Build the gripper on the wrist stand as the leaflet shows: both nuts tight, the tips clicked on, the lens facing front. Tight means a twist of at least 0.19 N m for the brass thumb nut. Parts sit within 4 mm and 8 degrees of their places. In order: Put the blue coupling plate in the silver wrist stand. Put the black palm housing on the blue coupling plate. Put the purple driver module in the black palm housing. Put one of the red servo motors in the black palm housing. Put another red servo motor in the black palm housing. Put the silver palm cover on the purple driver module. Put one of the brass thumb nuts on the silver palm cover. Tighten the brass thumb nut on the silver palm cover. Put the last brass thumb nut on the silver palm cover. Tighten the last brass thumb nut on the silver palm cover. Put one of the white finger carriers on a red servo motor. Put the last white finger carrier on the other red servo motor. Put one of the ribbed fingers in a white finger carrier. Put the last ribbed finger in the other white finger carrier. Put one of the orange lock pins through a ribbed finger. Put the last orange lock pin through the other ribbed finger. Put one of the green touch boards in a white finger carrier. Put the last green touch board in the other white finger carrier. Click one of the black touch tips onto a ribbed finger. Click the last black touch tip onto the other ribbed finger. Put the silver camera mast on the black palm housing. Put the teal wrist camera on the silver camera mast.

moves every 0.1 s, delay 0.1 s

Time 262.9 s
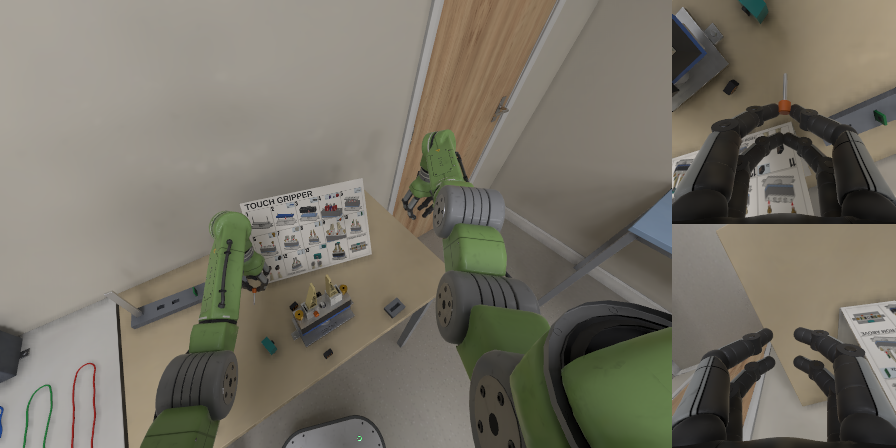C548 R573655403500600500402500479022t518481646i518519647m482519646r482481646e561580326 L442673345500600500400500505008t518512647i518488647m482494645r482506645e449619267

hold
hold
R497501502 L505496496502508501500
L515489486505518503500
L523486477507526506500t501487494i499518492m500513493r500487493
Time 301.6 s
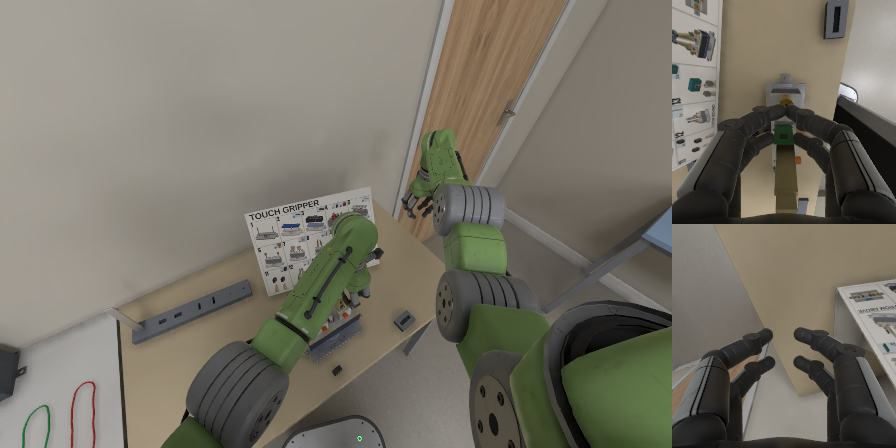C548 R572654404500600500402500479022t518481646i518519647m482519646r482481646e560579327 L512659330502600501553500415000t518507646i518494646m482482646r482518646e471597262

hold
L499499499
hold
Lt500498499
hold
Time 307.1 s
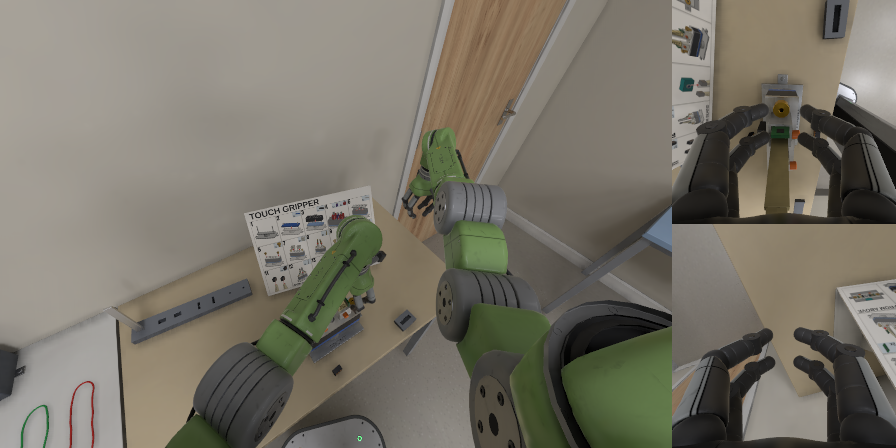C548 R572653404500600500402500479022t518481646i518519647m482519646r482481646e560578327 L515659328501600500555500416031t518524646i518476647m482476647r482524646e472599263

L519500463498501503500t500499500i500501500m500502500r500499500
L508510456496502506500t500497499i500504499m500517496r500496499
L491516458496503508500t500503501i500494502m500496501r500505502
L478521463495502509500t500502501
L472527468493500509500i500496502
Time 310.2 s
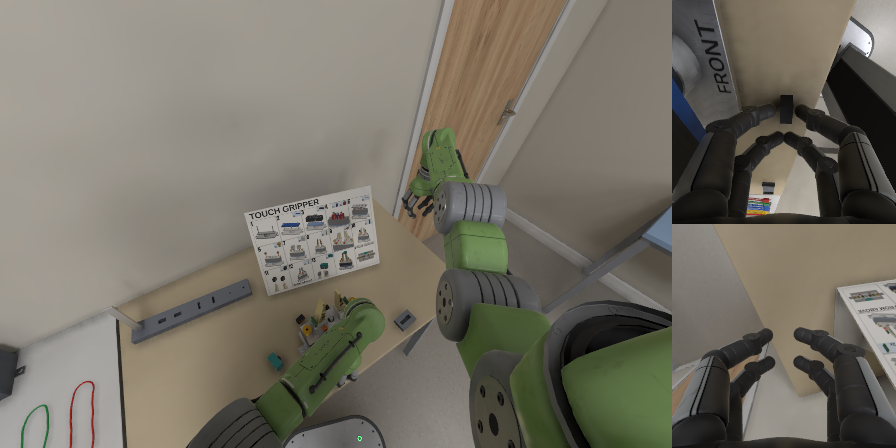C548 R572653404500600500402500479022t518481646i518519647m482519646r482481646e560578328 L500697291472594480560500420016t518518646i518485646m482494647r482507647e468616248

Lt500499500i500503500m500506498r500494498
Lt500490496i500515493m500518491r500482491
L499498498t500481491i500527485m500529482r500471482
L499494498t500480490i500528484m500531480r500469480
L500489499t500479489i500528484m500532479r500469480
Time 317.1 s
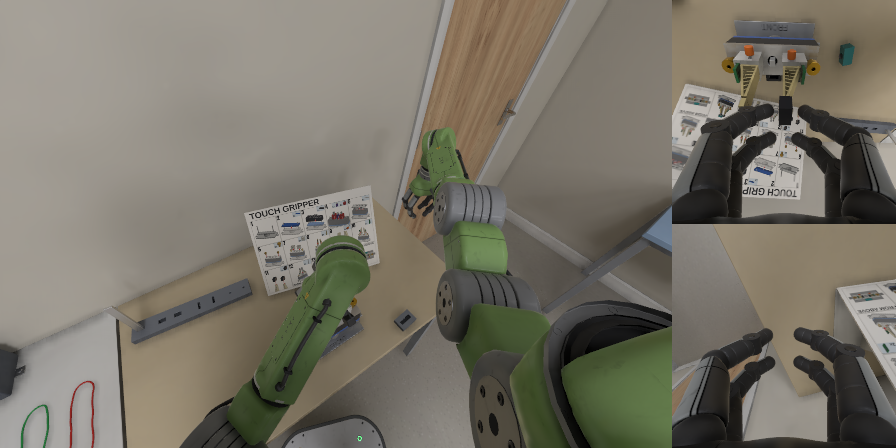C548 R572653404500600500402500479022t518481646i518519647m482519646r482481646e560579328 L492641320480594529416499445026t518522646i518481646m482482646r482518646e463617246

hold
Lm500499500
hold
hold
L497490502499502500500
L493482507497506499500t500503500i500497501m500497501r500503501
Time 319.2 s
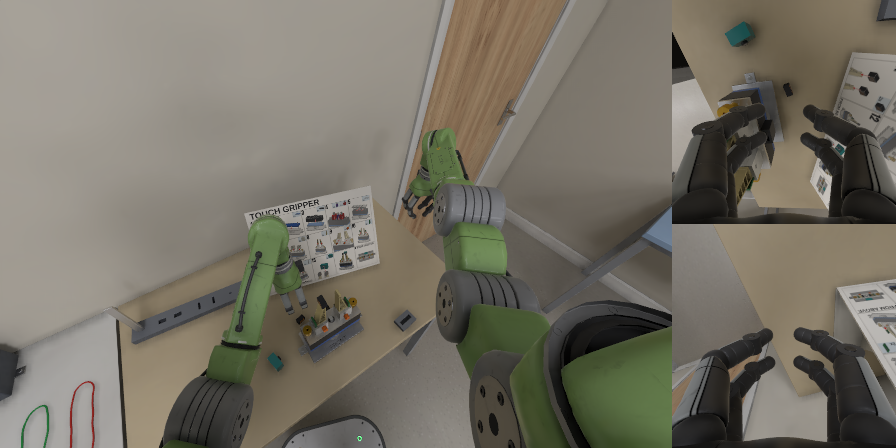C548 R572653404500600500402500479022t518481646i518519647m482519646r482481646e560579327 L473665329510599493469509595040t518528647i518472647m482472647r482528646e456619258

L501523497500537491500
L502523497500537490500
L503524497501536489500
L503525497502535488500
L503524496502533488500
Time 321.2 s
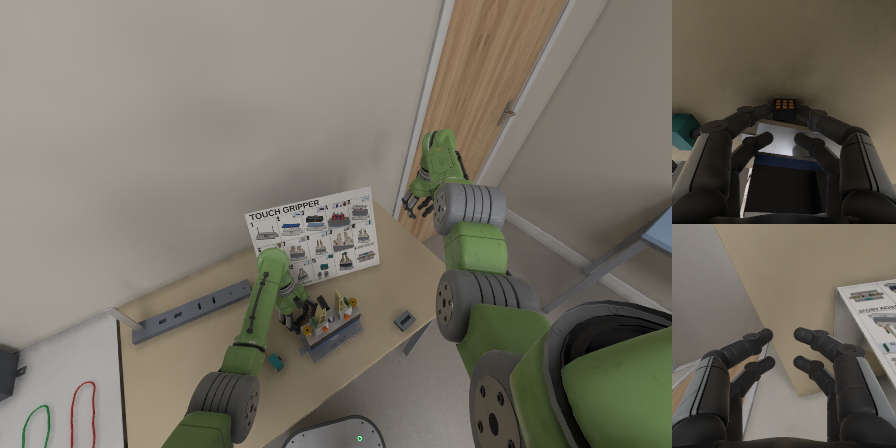C548 R572654404500600500402500479022t518481646i518519647m482519646r482481646e560579327 L477698326525594477568500573025t518520646i518480646m482480646r482520646e454634263

Lm500504500r500496500
Lm500505500r500496500
Lm500505500r500495500
Lm500505500r500496500
Lm500505500r500496500
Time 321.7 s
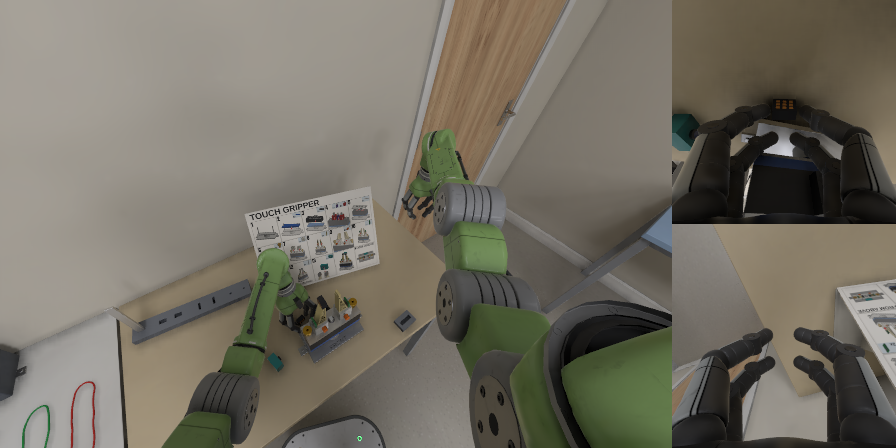C548 R572654404500600500402500479022t518481646i518519647m482519646r482481646e560579327 L477698326525594477568500573030t518523646i518477646m482487647r482514646e454634263

Lm500505500r500495500
Lm500505500
Lm500505500r500495500
Lm500504500r500495500
Lt500499500i500502500m500502499r500498499
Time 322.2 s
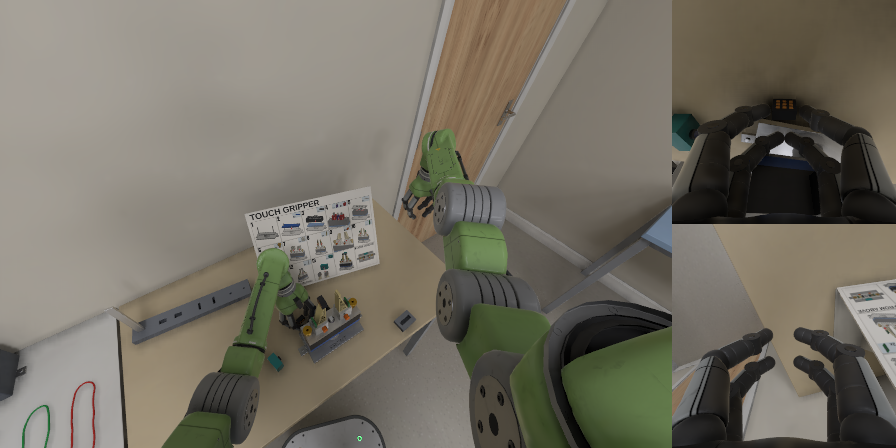C548 R572654404500600500402500479022t518481646i518519647m482519646r482481646e560579328 L477698326525594477568500573030t518523646i518477646m482494647r482508647e454634263

Lt500489497i500515495m500515492r500486493
Lt500498500i500501500m500502499r500497499
Li500499501r500499500
Lt500492498i500511497m500513494r500487494
L499494499t500483494i500525490m500525486r500475486
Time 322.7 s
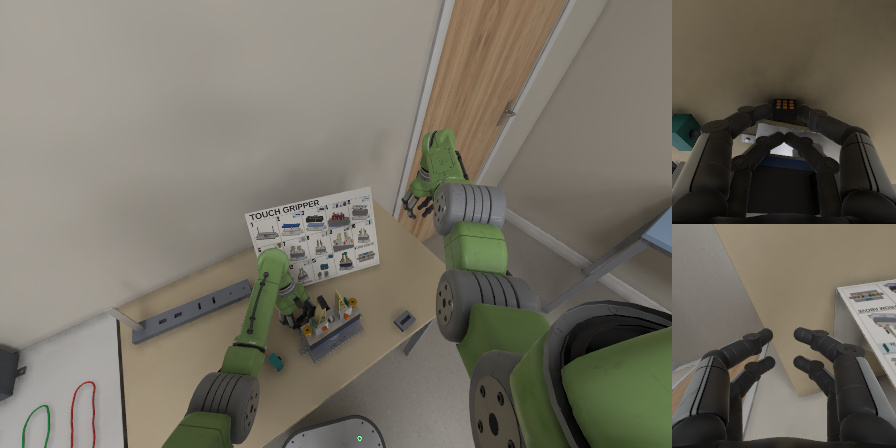C548 R572654404500600500402500479022t518481646i518519647m482519646r482481646e560579328 L477698326525594477568500573024t518521646i518480646m482494647r482507647e454634263

L499488499t500478490i500530485m500531479r500469480
L499487498m500530480
L500488498t500478490i500530485m500531480r500469481
L500493499t500479491
L499497499
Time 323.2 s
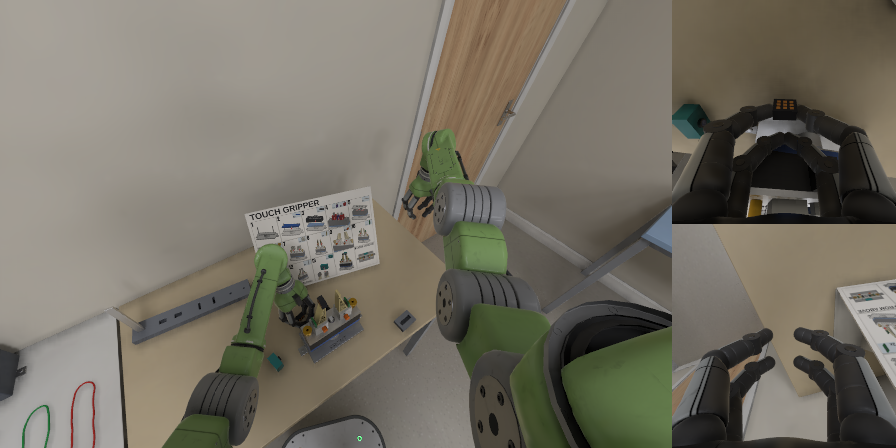C548 R572654404500600500402500479022t518481646i518519647m482519646r482481646e560579328 L477693326525594477568500573019t518518646i518483646m482496646r482506646e454633263

hold
hold
L500487499t500477490i500532484m500533478r500467479
L502473500500497500500t500476489i500533482m500534476r500466477
L506460502499492502500i500534482m500535476
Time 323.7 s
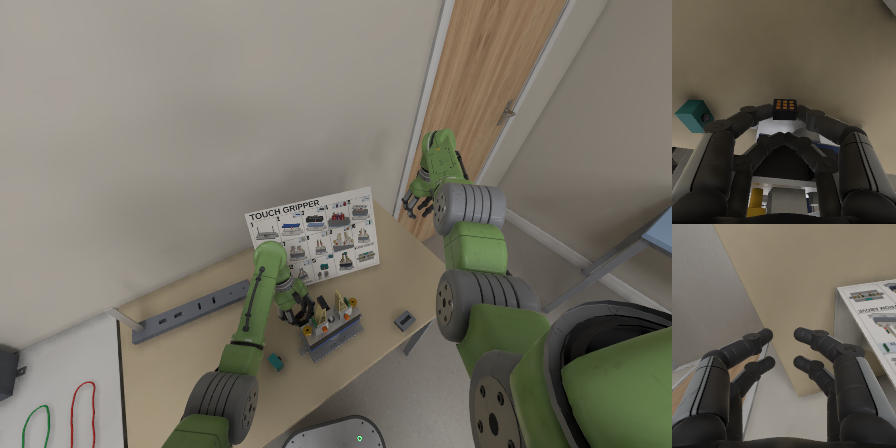C548 R572654404500600500402500479022t518481646i518519647m482519646r482481646e560579327 L477689326525594477568500573019t518518646i518483646m482496646r482505646e454632263

L511452505498487503500
L514448508499482504500
L516448509499479505500
L518448508498477504500
L519449508498475504500
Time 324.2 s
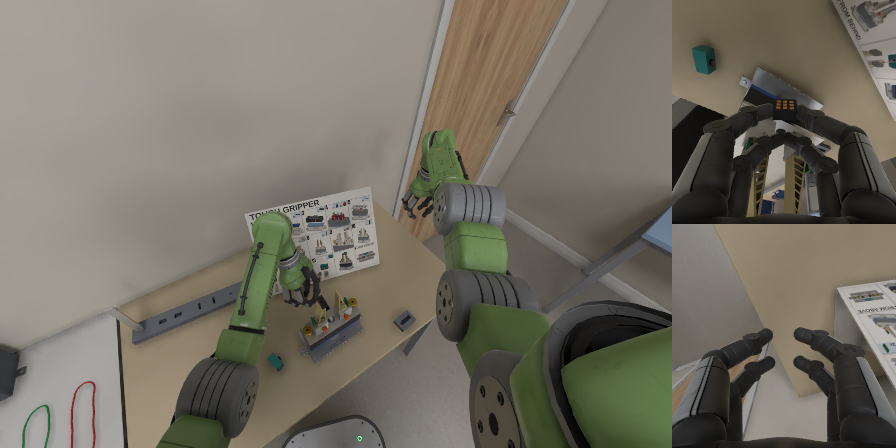C548 R572654404500600500402500479022t518481646i518519647m482519646r482481646e560579328 L484663331524596484542505591019t518518646i518483646m482496646r482505646e456620265

L522450505499472503500
L524453502501469502500
L525462496502467501500
L527472490503467500500
L527482485504468498500
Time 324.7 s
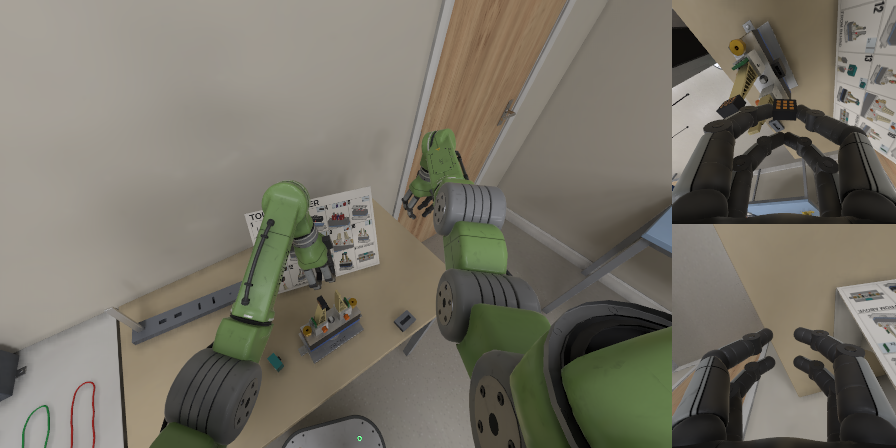C548 R572654404500600500402500479022t518481646i518519647m482519646r482481646e560579327 L497639332525597499486504599019t518518646i518483646m482496646r482505646e460605264

L525489483504470497500
L519498485503477497500
L512505490503485497500
L505505495501493498500
L500502498500498499500
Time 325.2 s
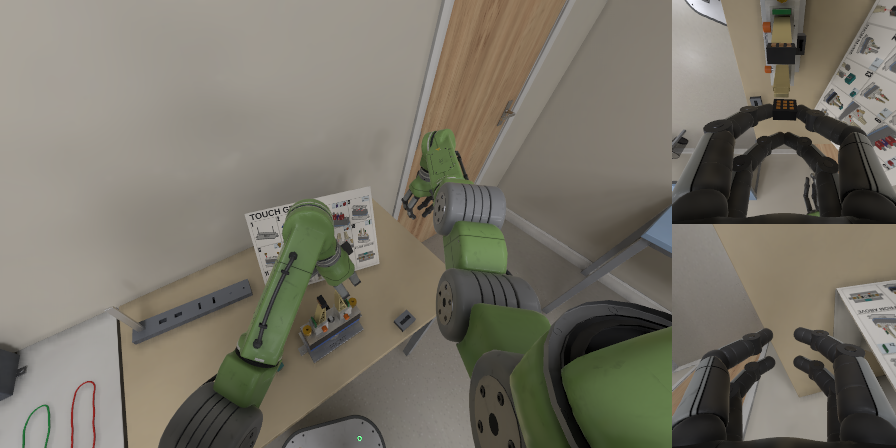C548 R572654404500600500402500479022t518481646i518519647m482519646r482481646e560579328 L508637327526595517446500584019t518518646i518483646m482496646r482505646e462608253

hold
hold
L497500495501500500500
L496502492501499500500
Re500499501 L496503494e499508498
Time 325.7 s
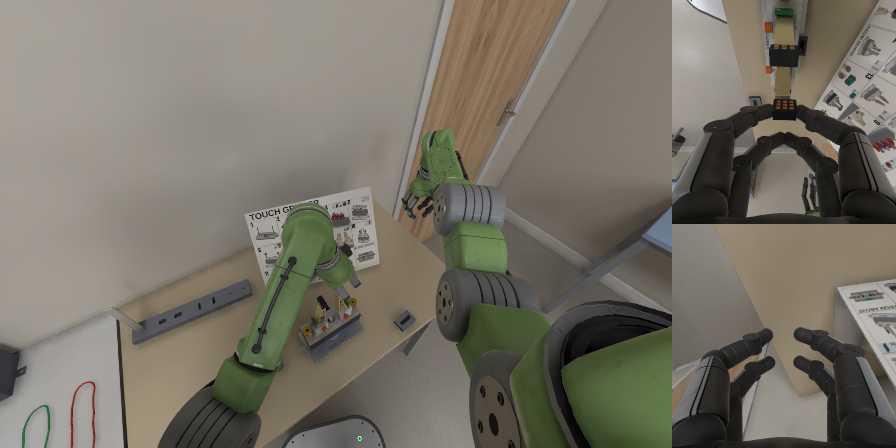C548 R572654404500600500402500479022t518481646i518519647m482519646r482481646e560579327 L507637326526595517445499584019t518518646i518483646m482496646r482505646e461609251

L498503497e501508502
Re500500501 L499503499e502507503
L500503499e501505502
L499502499e501502501
Le501501501
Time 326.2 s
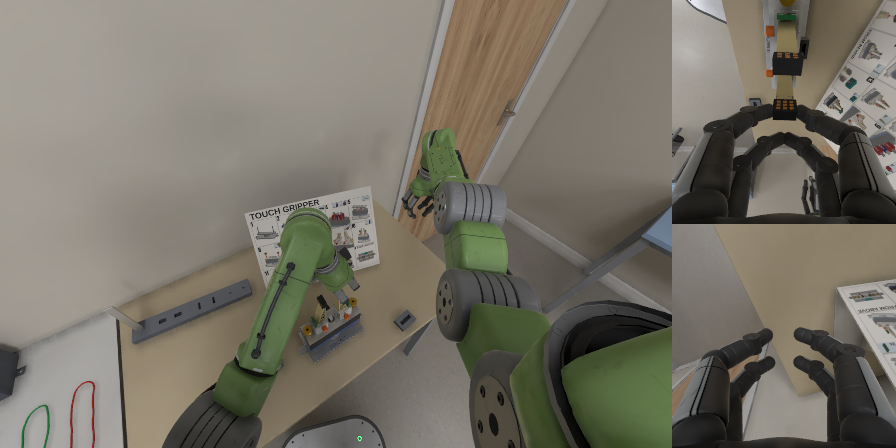C548 R572653404500600500402500479022t518481646i518519647m482519646r482481646e560578328 L507639325526595518445499584019t518518646i518483645m482496646r482505646e461612250

hold
hold
L499503499
L500507499
L500509499
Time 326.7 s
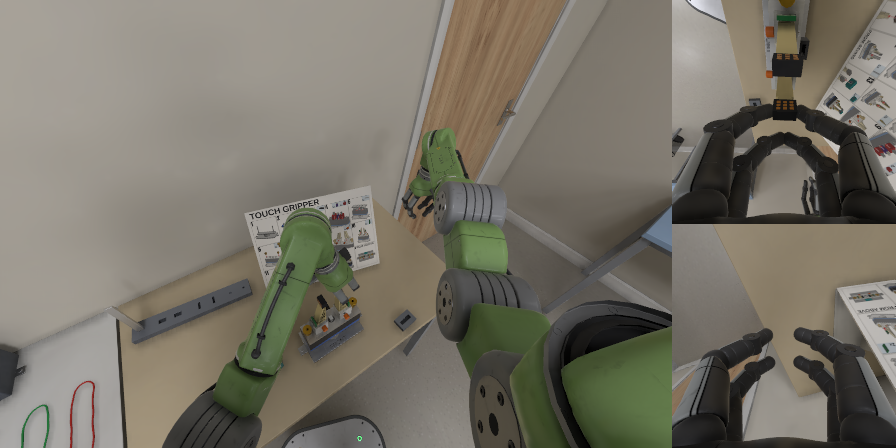C548 R572653404500600500402500479022t518481646i518519647m482519646r482481646e560578328 L507639325526595518445499584019t518518646i518483645m482496646r482505646e461612251

L499510498
L499510498
L499512499
L499511499
L499507499
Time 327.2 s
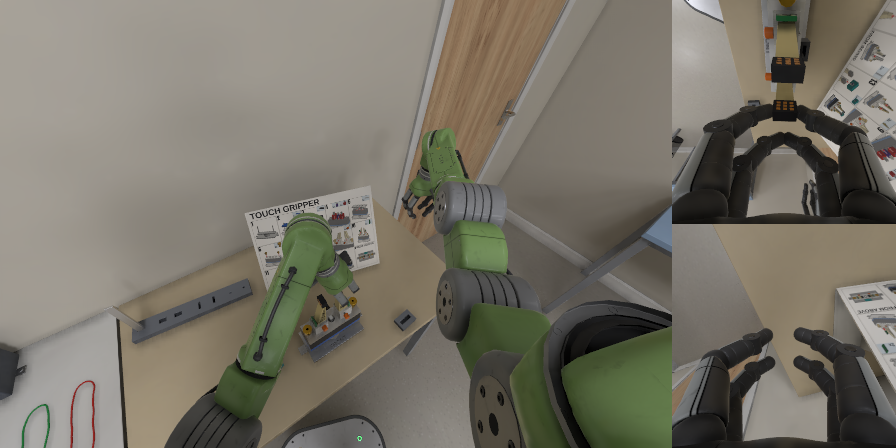C548 R572653404500600500402500479022t518481646i518519647m482519646r482481646e560578328 L507642326526595518445499584019t518518646i518483645m482496646r482505646e461614251

L500503499
L500500498
L499500498500499500500
L499500498
hold
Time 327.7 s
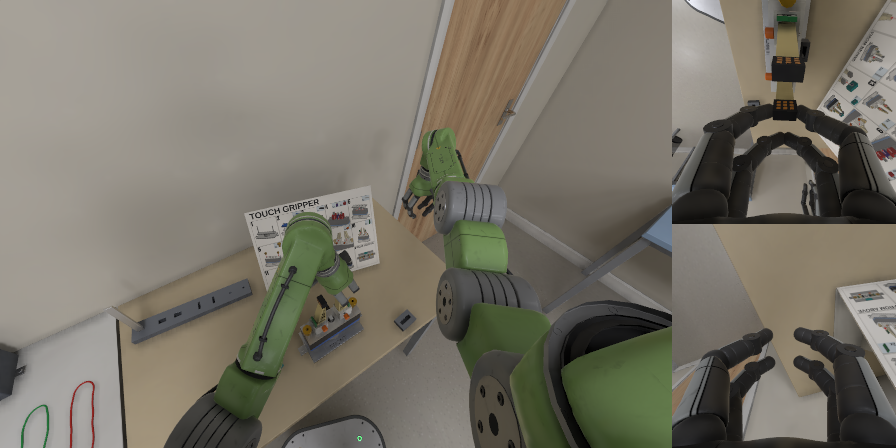C548 R572653404500600500402500479022t518481646i518519647m482519646r482481646e560578328 L507641325525595518444499583019t518518646i518483645m482496646r482505646e461614250

hold
hold
L499500499t500487495i500518493m500519490r500481490
Lt500501500i500501500m500501500r500499500
Li500499500m500499500r500501500
Lt500501500i500499500r500501500
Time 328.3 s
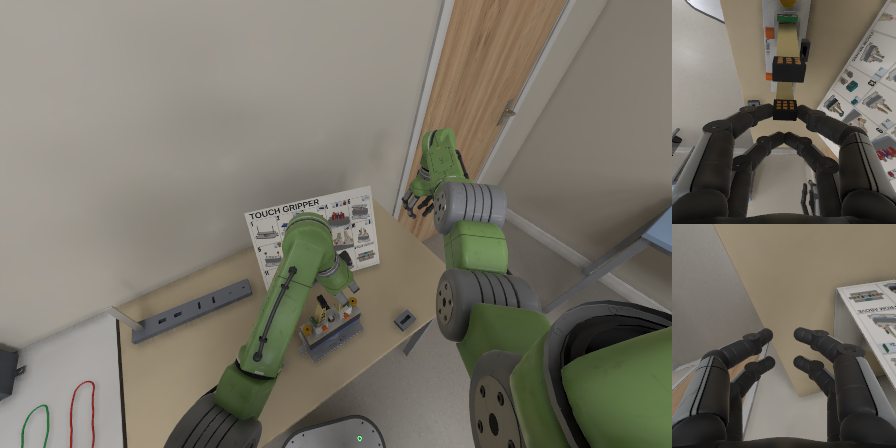C548 R572653404500600500402500479022t518481646i518519647m482519646r482481646e560578328 L507641325525595518444499583022t518520646i518482646m482495647r482507647e461614250

Lt500501500i500499500m500499499r500501499
Lt500502500i500498500m500498499r500502499
Lt500509500i500491500m500488500r500512500
Lt500510500i500490500m500482500r500517500
Lt500506500i500494500m500484500
Lt501500500i500499500m500490500
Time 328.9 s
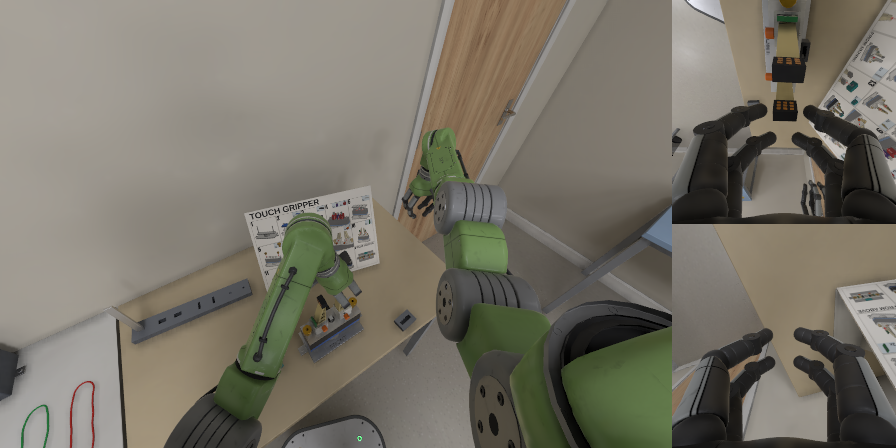C548 R572653404500600500402500479022t518481646i518519647m482519646r482481646e560578328 L507641325525595518444499583041t518530646i518472646m482481646r482520646e461614250

Lt501497500i500502500
Lt500496500
hold
hold
hold
L499488499
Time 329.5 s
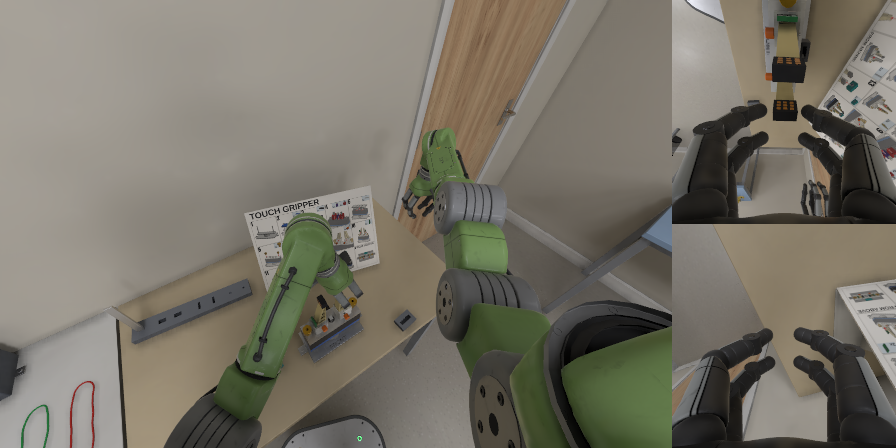C548 R572653404500600500402500479022t518481646i518519647m482519646r482481646e560578328 L507641325525595518444499583036t518526646i518474646m482474646r482525646e461614250

L495478499500499500500i500501500m500501500e501490507
L479477501498494500500t500498499i500504499m500504499r500496499
L462482504496489499500t500499500i500501500m500501500r500500501
L451493505494486499500t500498500i500503500m500504500r500496500
L447502505494485499500t500494499i500509498m500510498r500490498
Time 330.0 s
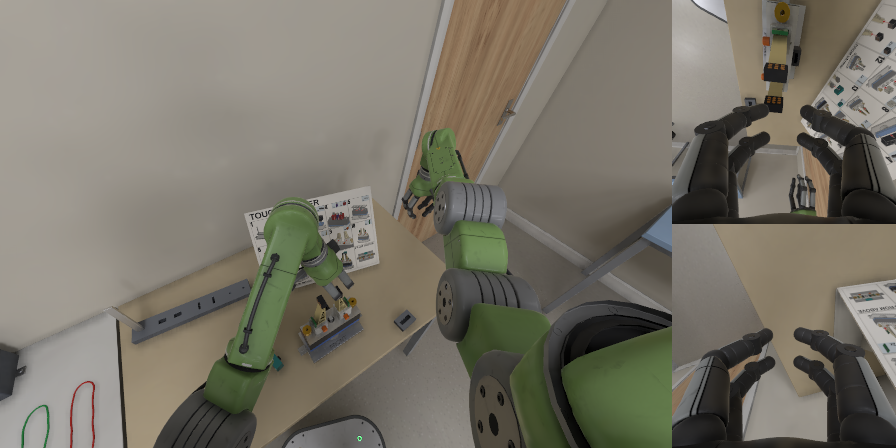C548 R572654404500600500402500479022t518481646i518519647m482519646r482481646e560578328 L498633326524595517437502578033t518525646i518476646m482476646r482524646e459609251

L446508506494485500500t500501501i500499501m500499501r500501500
L447511506494485500500
L448511505494484500500m500494501
L447510504495484501500m500497500
L447509503495485501500
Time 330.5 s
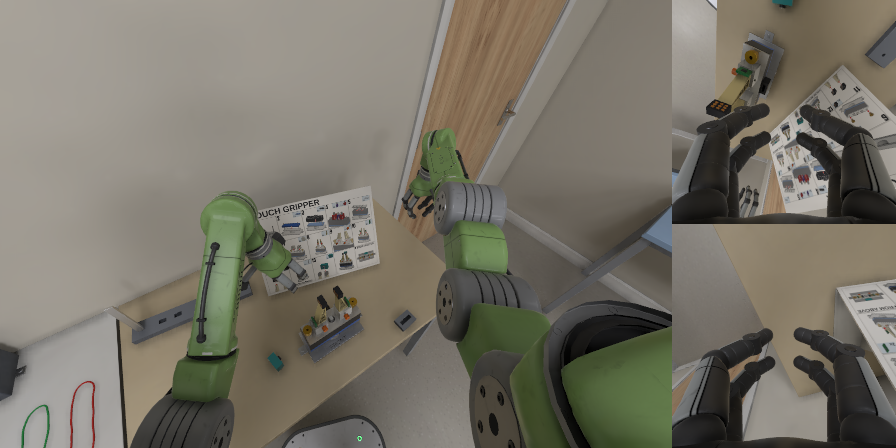C548 R572653404500600500402500479022t518481646i518519647m482519646r482481646e560578328 L470637330522597513418511556033t518525647i518476647m482476647r482524646e452609252

L446509502495485501500
L446508501496486501500
L446508499496486502500
L446507498496486502500
L446506497497486503500
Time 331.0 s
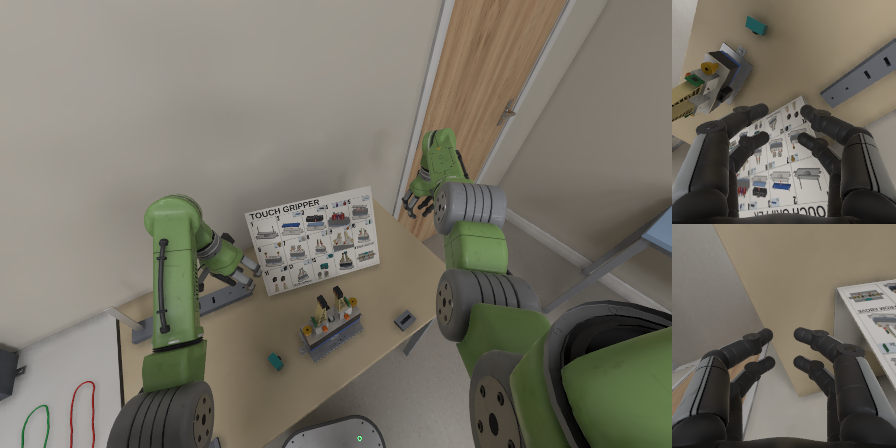C548 R572653404500600500402500479022t518481646i518519647m482519646r482481646e560578328 L441642331518598509406515531034t518525647i518475647m482475647r482524646e445607254

L446505496497487503500
L447504495497487503500
L447504495497487503500
L447504495497487503500
L446504494497487503500
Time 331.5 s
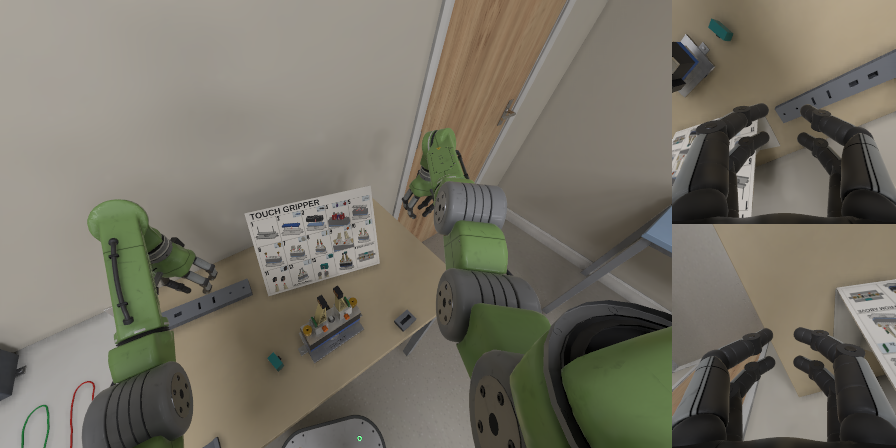C548 R572653404500600500402500479022t518481646i518519647m482519646r482481646e560578328 L412645330513599506401513505034t518525647i518475647m482475647r482524646e436606259

L446504494498487504500
L447504495498487504500
L447504495498488504500
L447504495498488504500
L448504495498487504500
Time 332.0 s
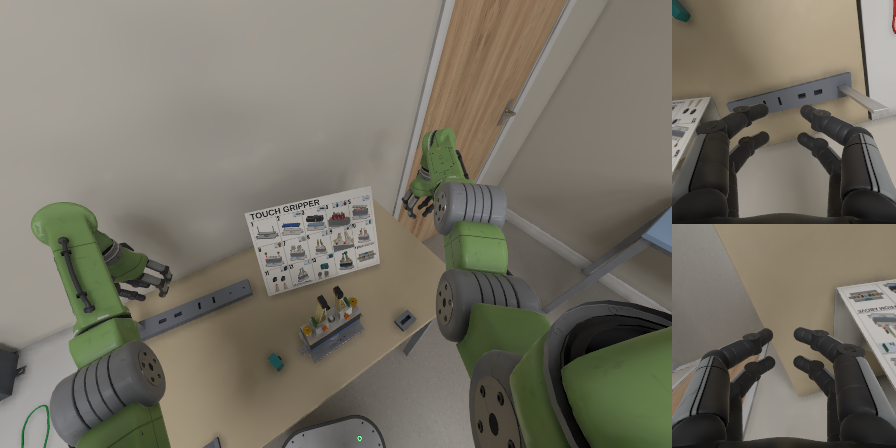C548 R572653404500600500402500479022t518481646i518519647m482519646r482481646e560578328 L382648327507600503402508481034t518525647i518475647m482475647r482525646e423604265

L449503495499487504500
L453504495499489504500
L462504496499491504500
L472504497499493503500
L481506498500495503500
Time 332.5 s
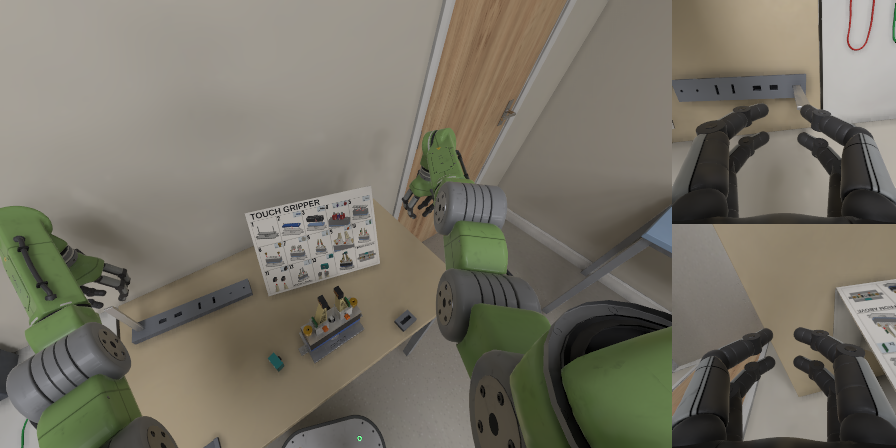C548 R572653404500600500402500479022t518481646i518519647m482519646r482481646e561578327 L357651325503600500408502460034t518525647i518475647m482475647r482525646e409601270

L488508499501497502500
L495505500
hold
L501499500500500501500
hold
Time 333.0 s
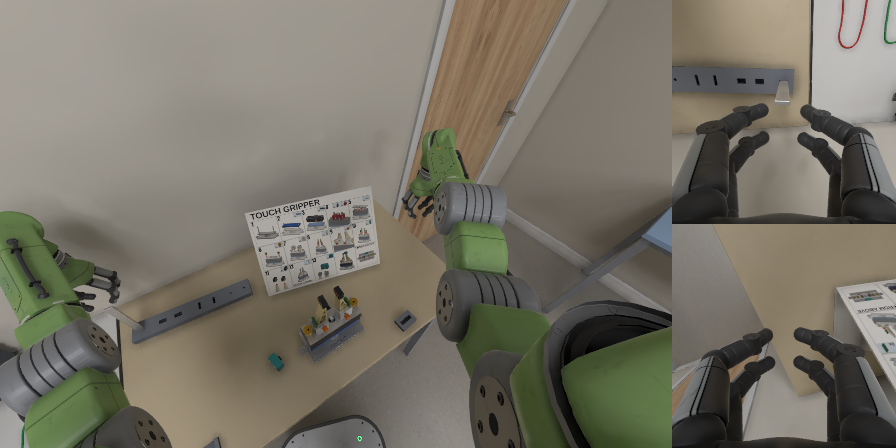C548 R572653404500600500402500479022t518481646i518519647m482519646r482481646e561578327 L350654324501600500411501455034t518525647i518475647m482475647r482525646e406601271

L501500499t500497500i500503500m500503500r500498500
L502508498t500495498i500507498m500507498r500494498
L503517497t500498500i500502500m500502500r500498500
L502523498t500495499i500506499m500506499r500494499
L501524499t500491497i500513496m500513496r500487496
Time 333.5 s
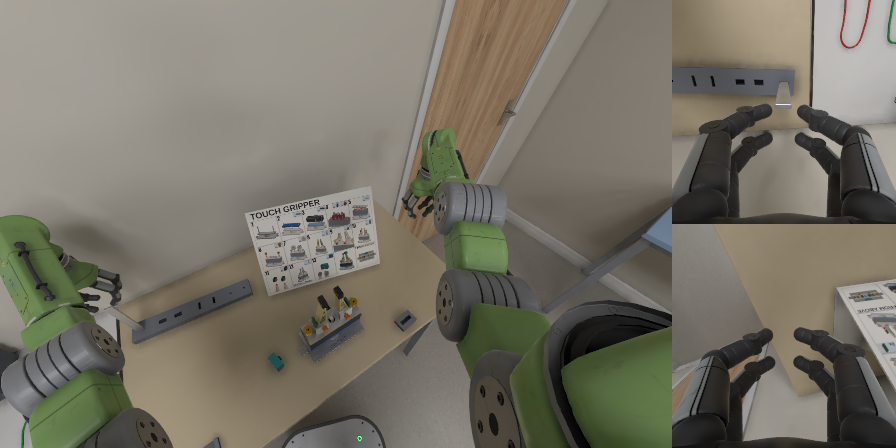C548 R572653404500600500402500479022t518481646i518519647m482519646r482481646e561578327 L350658324500600500411500455026t518521646i518479646m482479646r482521645e406603271

L501524499t500501501i500498501m500498501r500502501
L501524499t500505502m500494502r500506502
L501523498t500506502i500493502
L501519499t500498501i500502501m500502501r500499501
L501513499t500494500i500505500m500505500r500496500
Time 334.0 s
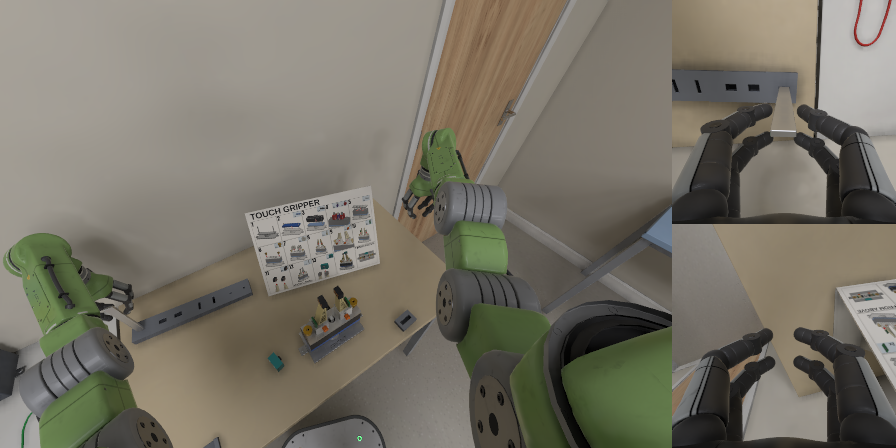C548 R572653404500600500402500479022t518481646i518519647m482519646r482481646e561578327 L351671324501600500411500455027t518522647i518479647m482479647r482521646e407609271

L501506499i500506500m500505500r500495500
Lt500493500i500506500m500506500r500495500
L501500498t500496500i500501500m500505500r500495500
Lt500500499i500501499m500506500r500495500
Lm500506500r500495500
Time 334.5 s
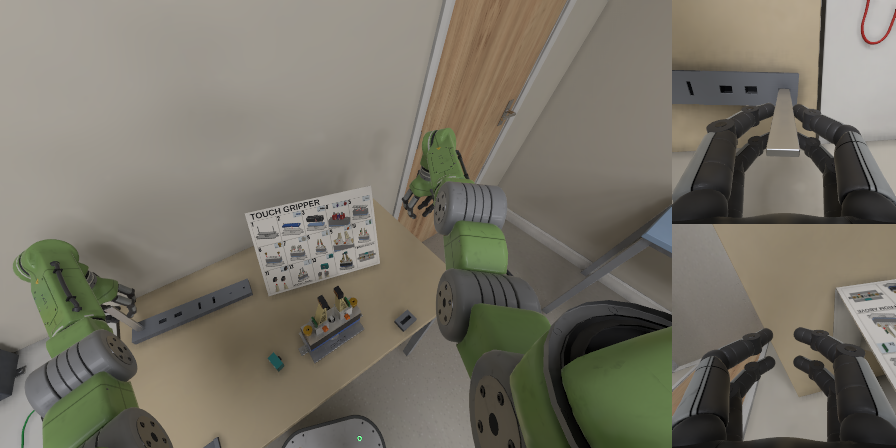C548 R572653404500600500402500479022t518481646i518519647m482519646r482481646e561578327 L351675324500600500411500455017t518515648i518483648m482486647r482515647e407610271

Lm500506500r500495500
Lm500506500r500495500
Lr500495500
Lm500502499r500499500
Lt500491497i500513495m500513493r500488494
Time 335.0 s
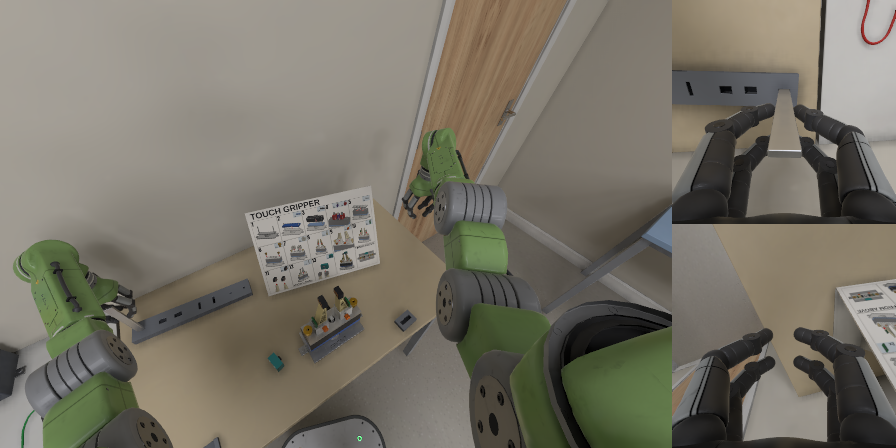C548 R572653404500600500402500479022t518481646i518519647m482519646r482481646e561578327 L351675324500600500411500455018t518517647i518483647m482494647r482508647e407611271

Lt500483492i500525488m500524485r500477486
Lt500478489i500532483m500530480r500470481
hold
hold
L501497499i500530484
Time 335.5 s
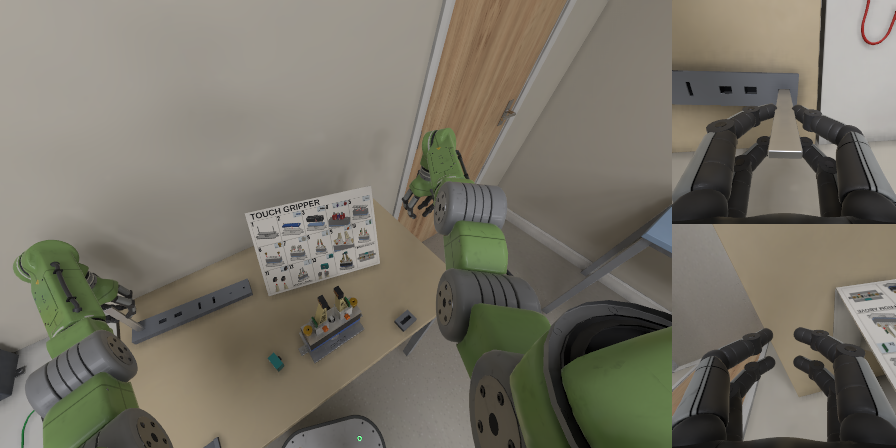C548 R572653404500600500402500479022t518481646i518519647m482519646r482481646e561578327 L351675324500600500411500455014t518515646i518485646m482496645r482506645e407611271

L501489499
L501481499
L500477499
L500479499
L500486499
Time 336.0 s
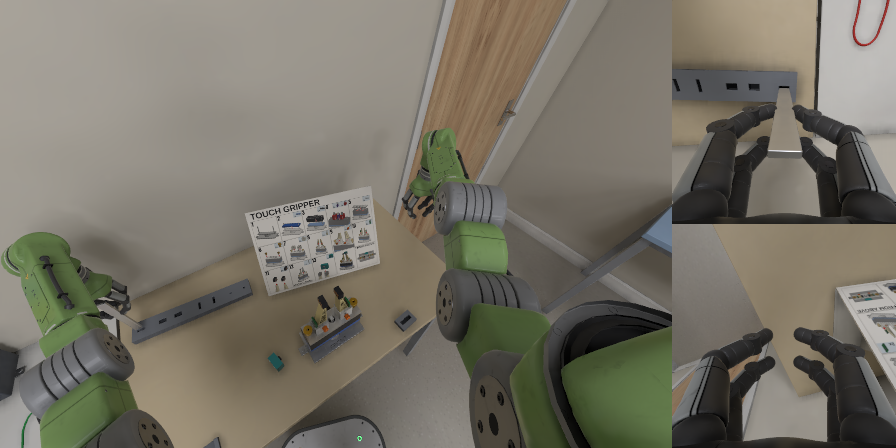C548 R572653404500600500402500479022t518481646i518519647m482519646r482481646e561578327 L351668324500600500411500455014t518515646i518485646m482496645r482506645e407608271

L501495499500500500500
L501499499
hold
hold
hold
L502499498
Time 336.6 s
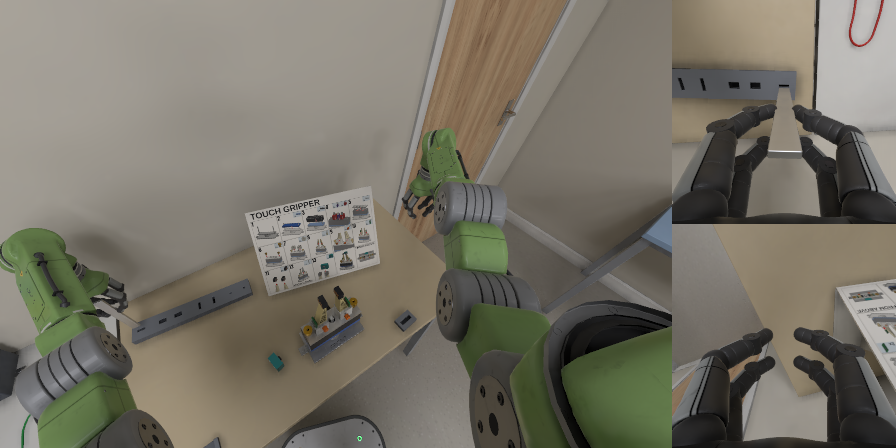C548 R572653404500600500402500479022t518481646i518519647m482519646r482481646e561578327 L351666324500600500411500455014t518515646i518485646m482496645r482506645e407607271

hold
L502499499
hold
L501499499
hold
L506496499
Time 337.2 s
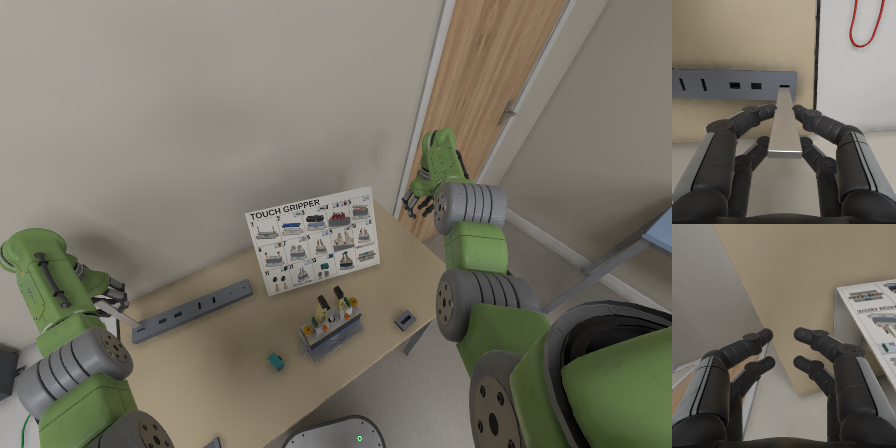C548 R572653404500600500402500479022t518481646i518519647m482519646r482481646e561578327 L351665324500600500411500455014t518515646i518485646m482496645r482506645e407607271

L515490499
L528488500
L542488501500499500500
L551491501
L555492502
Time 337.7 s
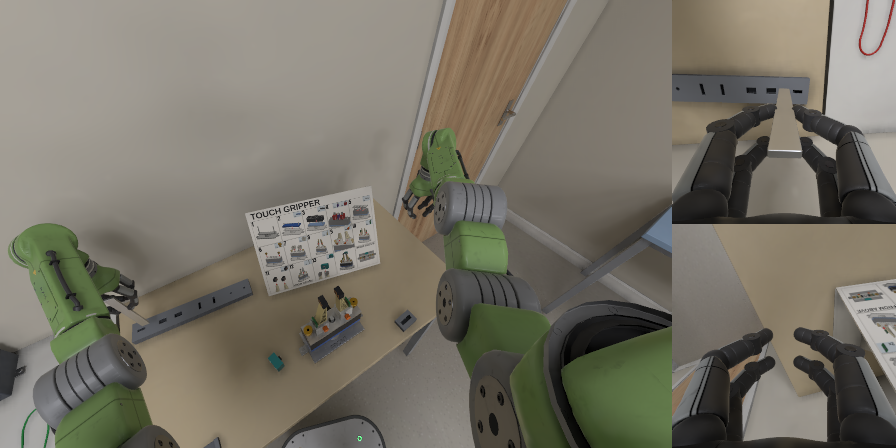C548 R573653404500600500402501479022t518481646i518519647m482519646r482481646e561578327 L362661325499600501411500454013t518515646i518485646m482496645r482506645e415609268

L555493502499499499500
L554494502499498499500
L554495503
L554495502500499499500
L554494502500499499500
